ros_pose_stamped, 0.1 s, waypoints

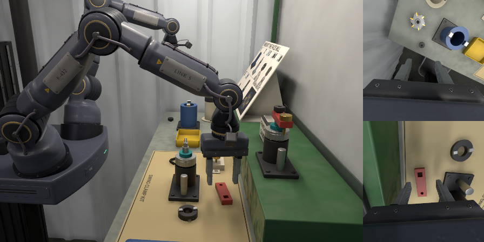R 590 -226 60, 0 0 -100, -98 -18 0, 56. L 383 417 207, 0 0 -100, 38 -92 0, 53. Base. Camera 541 -916 442, -8 95 -31, 100 8 0
right_pose: {position: {x: 0.5902, y: -0.2258, z: 0.0603}, orientation: {x: 0.767, y: -0.642, z: 0.001, w: 0.000}}
right_gripper: {position: 0.0561}
left_pose: {position: {x: 0.3825, y: 0.4172, z: 0.2068}, orientation: {x: 0.981, y: 0.194, z: 0.000, w: 0.001}}
left_gripper: {position: 0.0529}
base: {forward: 0.0000, left: 0.0000, turn_left: 0.000}

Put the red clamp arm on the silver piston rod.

right_pose: {position: {x: 0.5901, y: -0.2256, z: 0.0556}, orientation: {x: 0.766, y: -0.642, z: 0.003, w: -0.002}}
right_gripper: {position: 0.0591}
left_pose: {position: {x: 0.3823, y: 0.4165, z: 0.2072}, orientation: {x: 0.982, y: 0.191, z: -0.003, w: -0.001}}
base: {forward: 0.0004, left: -0.0001, turn_left: 0.000}
